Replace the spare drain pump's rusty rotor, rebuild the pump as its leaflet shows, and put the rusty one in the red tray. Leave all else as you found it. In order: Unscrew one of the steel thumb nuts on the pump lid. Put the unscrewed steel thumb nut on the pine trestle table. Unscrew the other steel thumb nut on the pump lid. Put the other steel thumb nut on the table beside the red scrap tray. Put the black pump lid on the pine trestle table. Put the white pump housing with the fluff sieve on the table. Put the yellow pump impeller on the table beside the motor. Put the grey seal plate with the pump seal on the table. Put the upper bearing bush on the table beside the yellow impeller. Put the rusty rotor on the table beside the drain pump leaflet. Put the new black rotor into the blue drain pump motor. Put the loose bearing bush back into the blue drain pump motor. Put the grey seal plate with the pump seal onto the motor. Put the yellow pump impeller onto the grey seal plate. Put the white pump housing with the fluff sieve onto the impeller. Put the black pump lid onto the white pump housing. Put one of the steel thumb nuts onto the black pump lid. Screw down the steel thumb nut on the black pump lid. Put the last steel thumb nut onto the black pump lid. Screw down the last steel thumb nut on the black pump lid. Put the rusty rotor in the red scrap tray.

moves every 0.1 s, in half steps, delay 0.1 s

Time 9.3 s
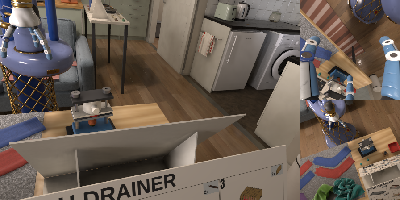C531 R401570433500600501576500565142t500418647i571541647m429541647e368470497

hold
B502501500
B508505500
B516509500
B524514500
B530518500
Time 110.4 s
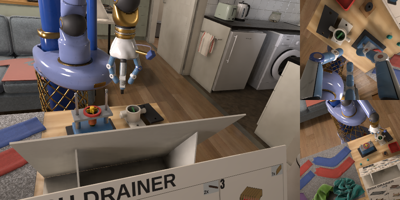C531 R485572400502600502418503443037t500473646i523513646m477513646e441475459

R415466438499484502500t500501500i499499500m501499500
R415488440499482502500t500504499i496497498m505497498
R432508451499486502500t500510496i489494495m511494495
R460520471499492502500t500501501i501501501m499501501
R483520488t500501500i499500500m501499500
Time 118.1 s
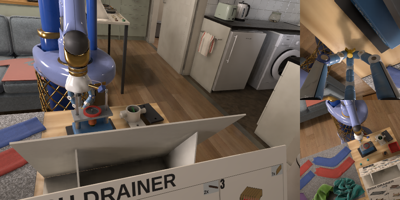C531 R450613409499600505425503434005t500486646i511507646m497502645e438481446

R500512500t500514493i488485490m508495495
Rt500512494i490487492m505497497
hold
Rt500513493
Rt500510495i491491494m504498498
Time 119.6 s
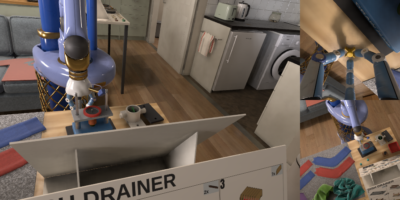C531 R451615409499600505425502434026t500477647i519511647m484510646e438481445

R500498500m498501500
R500492500t500501500
R498480500
R500462500t500497500i503501500m497502500
R503432497500502500500t500492500i508504500m492504500
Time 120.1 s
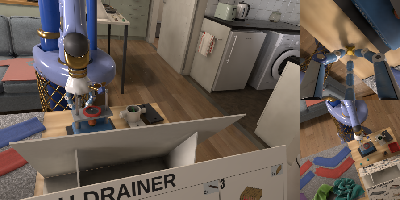C531 R450610409499600505425502434028t500478647i519511647m482511646e437479448

R510404491t500486500i512507500m487507500
R524394480500506500500t500483500i515509500m485509500
R539394466498512500500t500482500i516509500m484510500
R554404452498516500500t500487500i513507500m487507500
R562412444498520500500
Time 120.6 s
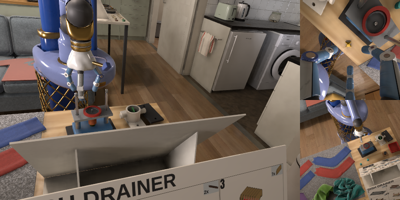C531 R458584403499600503420501441072t500455647i538522647m462522647e434473462

R568424440498520500500m496502500
R566438443498520500500i501501500
R553464454498516499500
R534486469498510499500e510512475
R517496484
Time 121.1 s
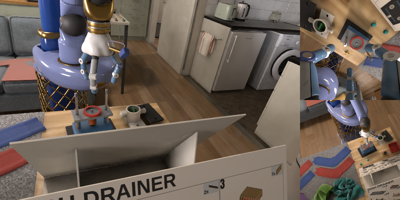C531 R472571390500600501412500453079t500452647i541524647m459524647e439475457

hold
hold
hold
R500510500
R500522502
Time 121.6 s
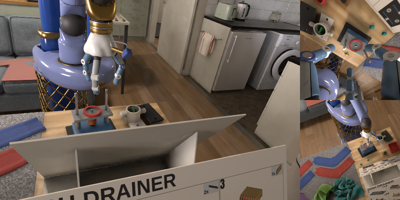C531 R473571389500600501411500454079t500452647i541524647m459524647e439476455

R500540502
R500556500
R500572500
R500576500
R500568500
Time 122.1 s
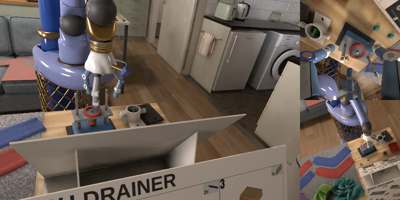C531 R473587389500600501411500454079t500452647i541524647m459524647e442480449

R500552500
R500536500
R500522500
hold
hold
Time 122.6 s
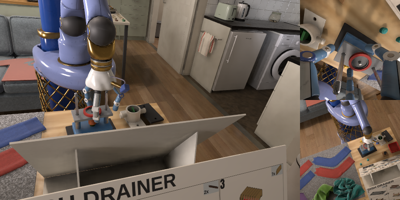C531 R474596389500600501411500454079t500452647i541524647m459524647e445483445

hold
R500500500t500505500i496498500m504498500
hold
Rt500505500i496497500m504498500
Rt500505500i496497500m504498500
Rt500505500i496497500m504497500
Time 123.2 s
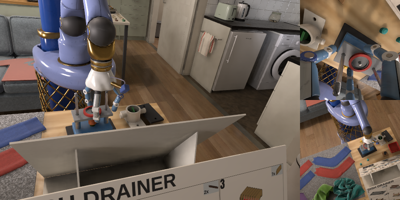C531 R474596389500600501411500454071t500457647i538522647m462522647e445483445

Rt500505500i495498500m504497500
Rt500505500i495498500m500499500
Rt500501500i499500500m501500500
Rt500505499i493497499m507497499
Rt500509498i488493497m514493497
Rt500512496i484491495m516491495
Rt500511497m515492496
hold
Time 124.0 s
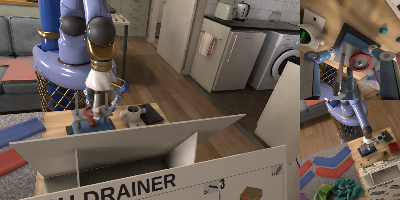C531 R474596389500600501411500454061t500463647i534519647m465520646e445483445

hold
R500482500
R500462500i485493496
R500430500
R500404500
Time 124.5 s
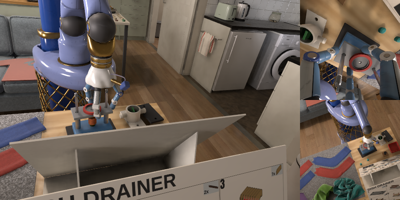C531 R473591390500600501411500454061t500464646i534519647m465520646e443480449

R500388502500498500500
R501386504502492500500t500507498i484496496m516497496
R512400516502468500500
R526426533500442502500
R541470550500418502500i484496496m517496496
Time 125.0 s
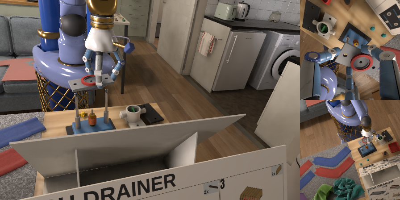C531 R475566391501600501417501445057t500467646i534517646m465518646e438475458

R549510558500402500500
R552542561502396500500i484497496m517497496
R550564562502396500500
R547582558500402500500t500505499
R542592554500410500500i483497496m516496496
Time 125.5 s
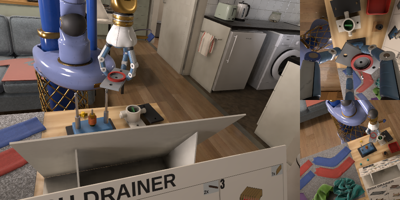C531 R487570406500600501489501401057t500468645i534518646m466519646e439474462

R536596545500428500500t500504499m516496496
R526594533502444500500e527522458
R515574521501466498500i483497496e520520462
R506548509500486498500t500503499m516497496
R500522502
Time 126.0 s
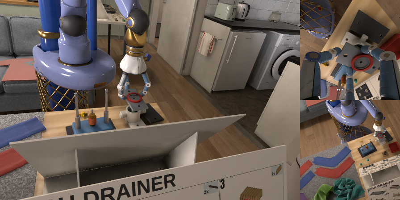C531 R495595417499600501548501413058t500468645i534518646m466519646e447479453

Ri483497496
Rm517497496
hold
R500498500t500502500
Ri483498496
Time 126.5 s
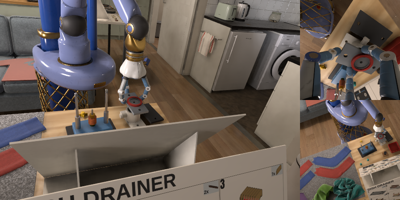C531 R495597417500600501549501413058t500468645i534519646m465520646e447479453

R499502502500500498500
R499508504497500497500
R499518506495502495500
R500528508493502496500m517498496
R499528506495502497500
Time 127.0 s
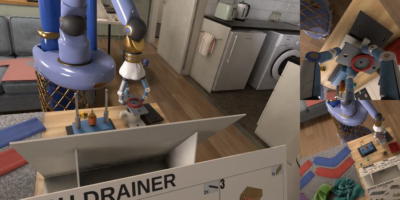C531 R495600418502600498548497412058t500468646i534519646m465520646e448479453

R501522504t500501499
R500514502
hold
hold
hold
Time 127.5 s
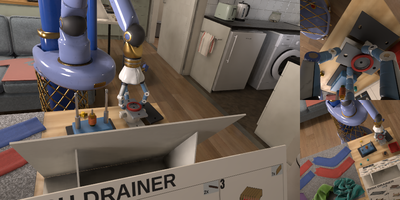C531 R495604419503600497547496412058t500467645i534519646m465520646e449480452

Rt500501500i491499498m509499498
Rt500500501i499500500m501500500
Rt500499500i501500500m499500500
Rt500498500i501501500m499501500
Rt500497500i501501500m499501500
Rt500497500i502502500m498502500
Rt500491500i505504500m495504500
Rt500491501i504503500m496503500
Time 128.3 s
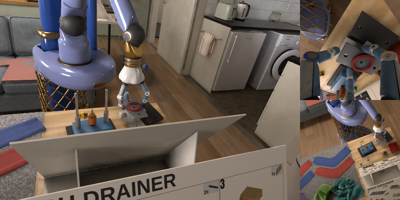C531 R495604419503600497547496412067t500463646i537521647m462522646e449480452

Ri502501500m498501500
Rm501499500
R500498500i499500500
R500496500t500499500
R500486500
R500474500
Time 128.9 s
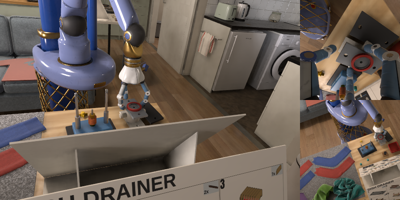C531 R495603419503600497547496412074t500456647i539523647m461523646e448480453

R498450499t500506500i495497500m505497500
R497420497t500512500i490494500m510495500
R489402490t500512500i490494500m510494500
R478396477t500512500i490494500m510494500
R463406458502500501500t500512500i489494500m510494500
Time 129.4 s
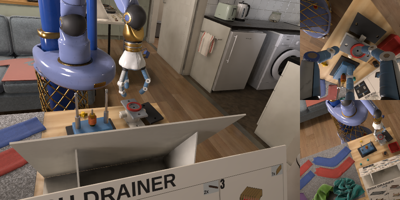C531 R494585417503600496547495412054t500467647i531518647m469518647e440474462

R448420439503502503500t500505500i491495500m510495500
R436442425503502503500t500505500i495497500m504498500
R428464417505502503500t500501500i499499500m502499500
R424484416505502503500t500505498i496497498m504498498
R426500417503502503500t500501500i498499500m502499500
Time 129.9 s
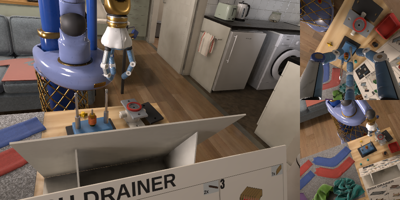C531 R480569401502600499547498412034t500476647i522512647m478513647e435473462

R440510432501500504500t500504499i495497499m504497499
R462516456t500506498i492496497m508495497
R480514478t500499500i501501500m500500501
R492506494t500497501i503502501
hold
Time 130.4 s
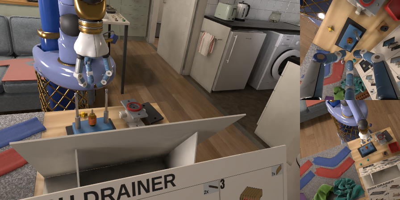C531 R467571386501600501546500411023t500480645i516509645m484510645e434476453

hold
R500510500
R500522500
R500544500
R500562500
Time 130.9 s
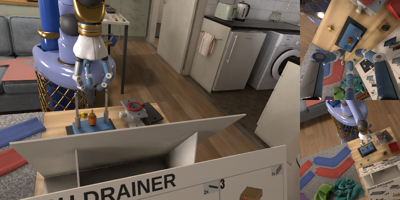C531 R467573386500600500546500411029t500477646i520511646m481511647e434477452

R500576500
R500582500
R500572500500502500500
R499558502
R500538502
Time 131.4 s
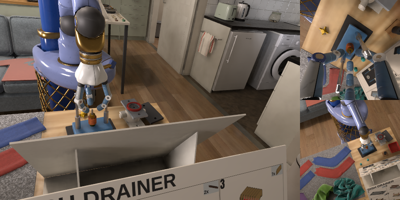C531 R467594386500600501545501411030t500477646i520511646m481511647e438482443

R500524502
R500512500
hold
hold
Rt500502500i498499500m503498499
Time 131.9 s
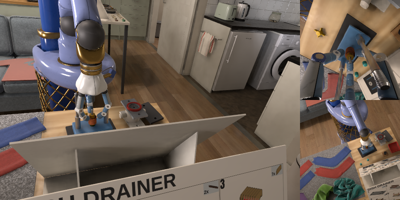C531 R467599386500600501545501411030t500477646i520511646m481511647e438483441

Rt500505500i496498500m505497499
Rm505497500
Rt500505500i496498500m504498500
Rt500505500i496498500m504498500
Rt500505500i496498500m504497500
Rt500505500i496497500m504497500
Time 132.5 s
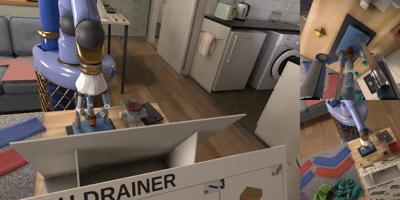C531 R467599386500600501545501411018t500483646i515509647m486508647e438483441

Rt500499500i498499500m500499500
Rt500503498i496497498m505497497
Rt500507496i492495495m509495494
Rt500510495i489494493m512494493
Rm511494494
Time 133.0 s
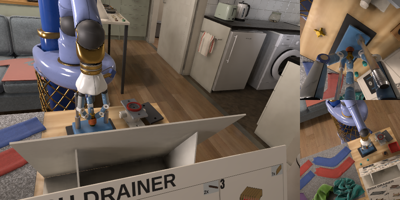C531 R467598386500600501545501411013t500485646i513507647m488507646e438483441

hold
Rt500505498i493496497m507496497
hold
R500496500
R500482500m508496496
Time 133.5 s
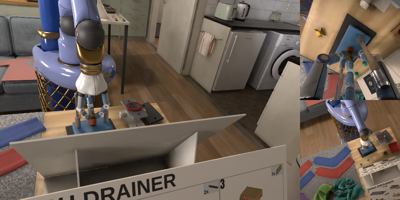C531 R467598386500600501545501411013t500486646i513508646m488507647e438483441

R500464500
R500432500
R500406500
R498398500
R495406503t500507497i491495495m509495495
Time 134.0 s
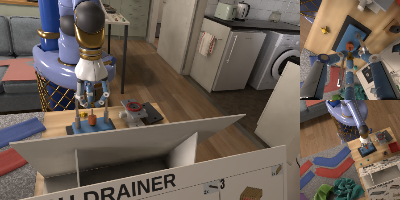C531 R467585386500600500546500411013t500485646i513507646m488507646e436479448

R471428515t500508496m510494494
R443456528i490494494m511494494
R417492539502502500500
R408526545
R414558544
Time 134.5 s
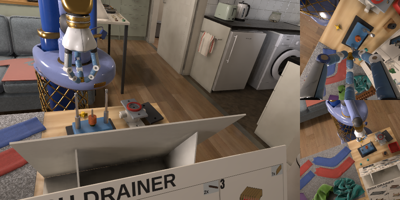C531 R456570392501600500545500411012t500486646i513507646m488507646e430473461

R425580539500502502500
R443596528
R456606521
R470612513e494524434
R482610511
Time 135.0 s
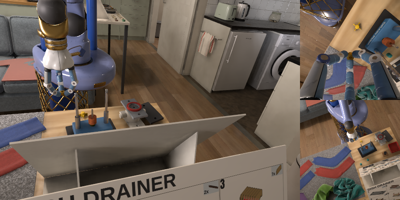C531 R437595401501600501544501410012t500486646i513507646m488507646e426475454

R491594506
R497572503
R500548500
R502528500
R502512500
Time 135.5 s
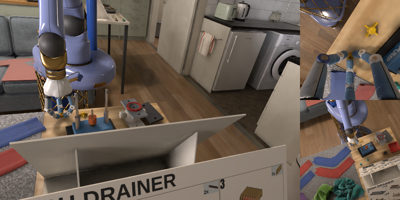C531 R435615402501600501544501410012t500486646i513507646m488507646e427482441

Rt500505498i493496497m507497497
R500502500500502500500t500506497i492496496m508497496
Rt500507497i491495495m509496495
Rt500508497i490494495m510495495
Rt500506497i492496496m508496496
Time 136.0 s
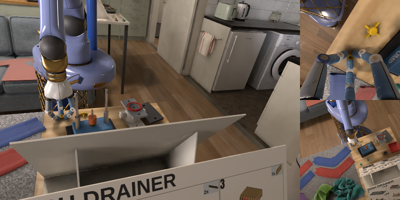C531 R436616402500600501543500410012t500486646i513507646m488507646e427482441

Rt500502499i497498499m503499499
Rt500499500i501500500m499500500
Rt500498500i501501500m499501500
Rt500498500i502501500m498501500
Rt500497500i502501500m498501500
Rt500496500i504502500m496502500
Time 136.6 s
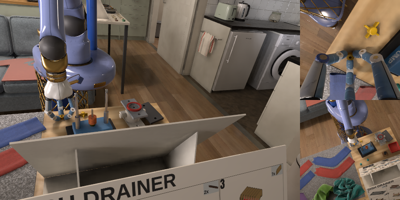C531 R436616402501600501543500410016t500484646i514508646m487507646e427482441

Rt500496500
Rt500496501i504503501m496502501
Rm497502501
R500500500t500497501i503502501m497502501
R500498500
R500494500
R500482500t500498501i501501501m498501501
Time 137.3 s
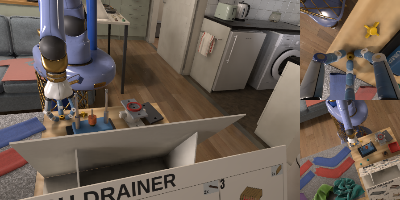C531 R436616402500600501543501410026t500479646i518511646m482510646e427482441

R500464500t500499500i499500500m501500500
R501436498t500499500i501500500m499501500
R507410496t500497500i503501500m497502500
R517396492t500495500i505502500m495503500
R528392487
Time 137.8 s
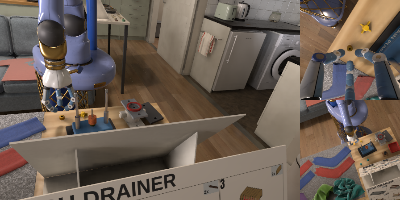C531 R436603401500600500543500410029t500477646i519511646m481511646e426476451

R540394480502498500500m497502500
R551402473i501501500
R568416465502498500500
R581430460
R588454456500498500500
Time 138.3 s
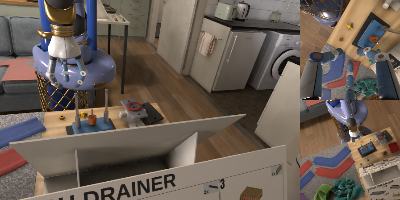C531 R448576396501600501544500410038t500473646i523513646m477514646e428472463

R588476456500498500500
R568498465500498500500
R542508479
R518508491
hold
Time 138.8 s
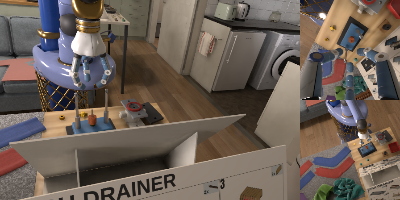C531 R467571386500600501546501411038t500473646i523513646m477514646e434476453

hold
hold
R500512500
R500526500
R500550500
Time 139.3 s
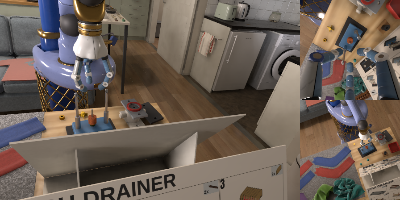C531 R467573386500600501546501411038t500473646i523513646m477514646e434476453

R500570500
R500584500
R500588500
R498580500
R500566502
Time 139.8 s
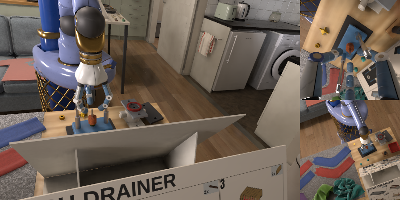C531 R467595386500600501545501411038t500473646i523513646m477514646e437482443

R500546502
R500528502
hold
R500502500
hold
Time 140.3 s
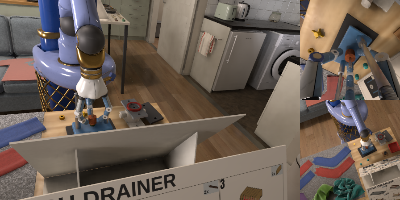C531 R467602386500600501546501411038t500473646i523513646m477514646e439485439

Rt500504500i496498500m504498500
hold
Rt500504500i496498500m504498500
Rt500504500i496498500m504497500
Rt500504500i496498500m504497500
Rt500504500i496498500m504497500
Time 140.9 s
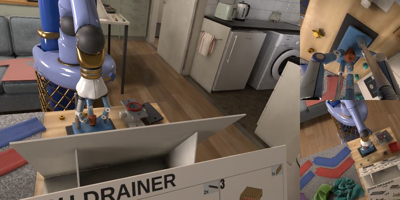C531 R467602386500600501546501411027t500479646i519511646m481511646e439485439

Rt500504500i496497500m504498500
Rt500499500i496497500m501500500
Rt500502499i496498498m504498498
Rt500506497i493496496m508495496
Rt500508497i491495495m510494495
Rt500506498i493497497m507496497
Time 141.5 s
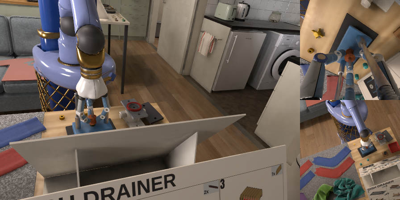C531 R467602386500600501546501411021t500481646i516509647m484509646e439485439

R500500500
Ri493496497
Ri493496496m508496496
hold
Rt500506497m508495496
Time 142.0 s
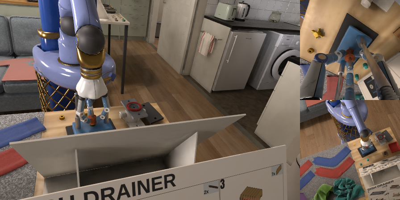C531 R467602386500600501546501411021t500481646i516509646m484509646e439485439

R500490500i492496496
R500470500m508495496
R500438500
R500404500t500507497m509495495
R500386500i491495496
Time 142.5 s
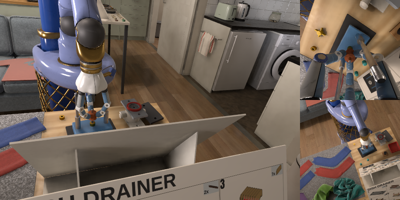C531 R467595386500600501545500411020t500481646i516509646m484509646e438482443

R500386500t500508497i490495495m510494495
R505410495
R514452482e495502495
R528502464
R544548446
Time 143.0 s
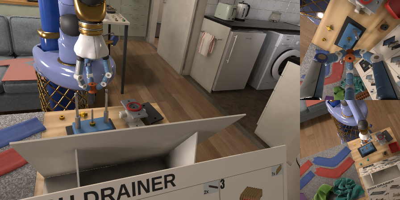C531 R469571384500600501546500411020t500482646i515509646m484509646e435479449

R555578437500502500500
R554594435
R551604438
R547608441498502499500
R539602456
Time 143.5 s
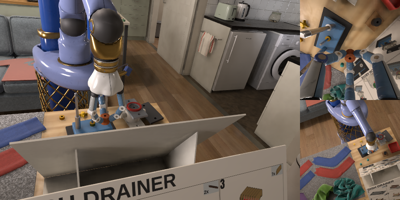C531 R483594368500600502544502410020t500482646i515509646m484509646e446497427

R526592471
R513570485
R505546495
R500524500
R498510500
